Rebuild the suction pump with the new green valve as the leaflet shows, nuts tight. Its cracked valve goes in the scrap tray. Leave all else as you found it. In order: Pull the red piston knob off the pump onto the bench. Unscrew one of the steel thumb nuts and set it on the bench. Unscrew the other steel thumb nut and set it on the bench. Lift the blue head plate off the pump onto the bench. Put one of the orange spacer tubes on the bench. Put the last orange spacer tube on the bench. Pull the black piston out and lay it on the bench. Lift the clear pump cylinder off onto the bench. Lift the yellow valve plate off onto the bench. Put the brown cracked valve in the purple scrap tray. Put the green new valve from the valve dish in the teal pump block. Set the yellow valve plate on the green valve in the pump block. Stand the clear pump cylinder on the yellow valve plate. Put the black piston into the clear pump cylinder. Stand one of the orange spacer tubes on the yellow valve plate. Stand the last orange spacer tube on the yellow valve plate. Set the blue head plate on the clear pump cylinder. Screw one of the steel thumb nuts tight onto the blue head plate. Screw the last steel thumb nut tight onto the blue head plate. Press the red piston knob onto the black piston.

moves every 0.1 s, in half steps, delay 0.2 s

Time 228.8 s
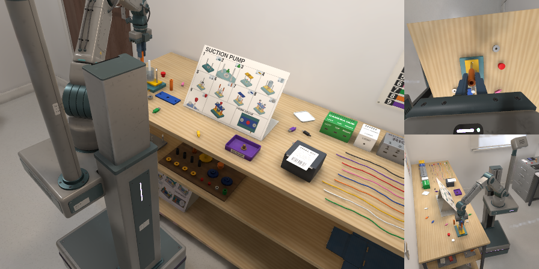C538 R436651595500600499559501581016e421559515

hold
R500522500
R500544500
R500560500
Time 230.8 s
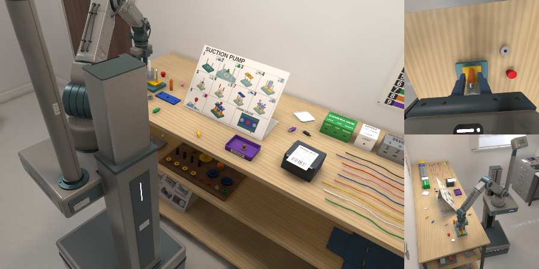C538 R436671595500600499559501581028e422565522

hold
R500474500
R502442500
R502410498
R511400494
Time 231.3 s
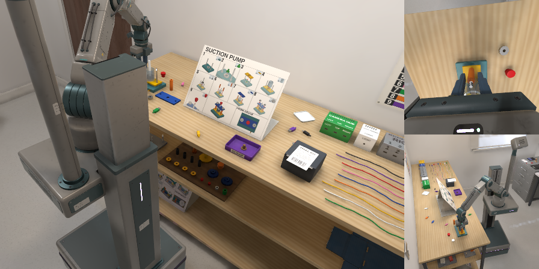C538 R436667595500600499559501581028e421565521

R542420481
R577454468498500500505
R599490460
R606514455
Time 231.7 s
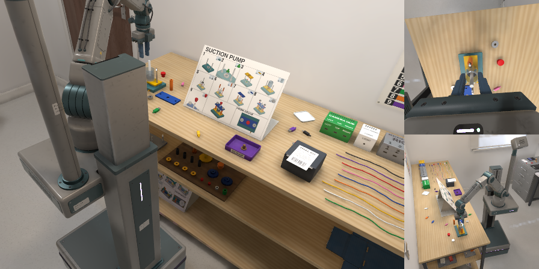C538 R442649592500600499559501581029e422558514

R607526453
R602534456
R580558466
R551578479
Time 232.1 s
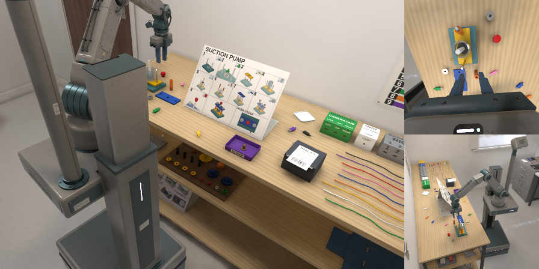C538 R465652582500600498559501581033e431556510

R524570490
R509548498
R500526500
R498512500
